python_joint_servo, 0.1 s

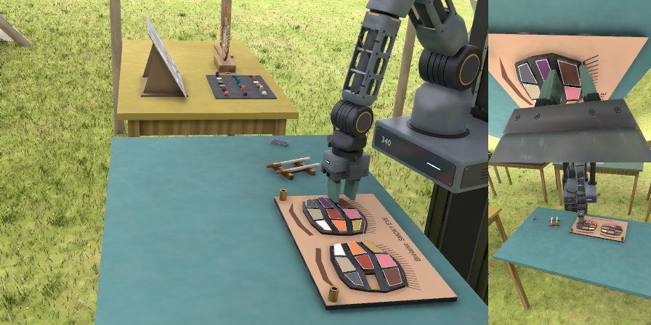R joints -9 36 130 0 15 105, 388 54 844, 0 0 -100, -99 10 0, 34. Torso joints 551. Base. Camera 1180 1017 1441, -44 -80 -40, -89 46 5
arm.servo_j([-0.162, 0.621, 2.263, 0.007, 0.254, 1.827])
arm.gripper.move(0.034)
torso.move(0.551)
base.move(0.000, 0.000, 0.000)

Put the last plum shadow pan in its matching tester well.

arm.servo_j([-0.085, 0.579, 2.299, 0.008, 0.262, 1.699])
arm.gripper.move(0.037)
